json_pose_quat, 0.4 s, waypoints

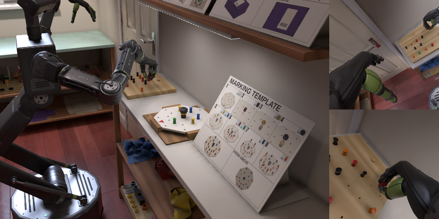R 546 -148 80, 8 2 -100, 94 32 8, 4, tips 15 37 124, 24 55 125, 6 56 125, -10 40 60, -21 40 54. L 288 176 343, 0 0 -100, -100 0 0, 96, tips 15 12 123, 21 -106 124, 4 -106 125, -13 -107 122, -28 -104 102. Base. Camera -25 -1737 685, 35 84 -42, 92 -38 0
{"right": {"position": [0.546, -0.148, 0.080], "rotation": [0.028, 0.583, 0.812, 0.031], "gripper": 0.004, "thumb": [0.015, 0.037, 0.124], "index": [0.024, 0.055, 0.125], "middle": [0.006, 0.056, 0.125], "ring": [-0.010, 0.040, 0.060], "little": [-0.021, 0.040, 0.054]}, "left": {"position": [0.288, 0.176, 0.343], "rotation": [0.001, 0.707, -0.707, 0.000], "gripper": 0.096, "thumb": [0.015, 0.012, 0.123], "index": [0.021, -0.106, 0.124], "middle": [0.004, -0.106, 0.125], "ring": [-0.013, -0.107, 0.122], "little": [-0.028, -0.104, 0.102]}, "base": [0.000, 0.000, 0.000]}

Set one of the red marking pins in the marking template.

{"right": {"position": [0.541, -0.245, 0.096], "rotation": [0.026, 0.613, 0.789, 0.029], "gripper": 0.000, "thumb": [0.017, 0.050, 0.119], "index": [0.022, 0.049, 0.122], "middle": [0.005, 0.048, 0.122], "ring": [-0.010, 0.041, 0.057], "little": [-0.021, 0.040, 0.052]}, "left": {"position": [0.288, 0.175, 0.343], "rotation": [0.000, 0.707, -0.707, -0.001]}}
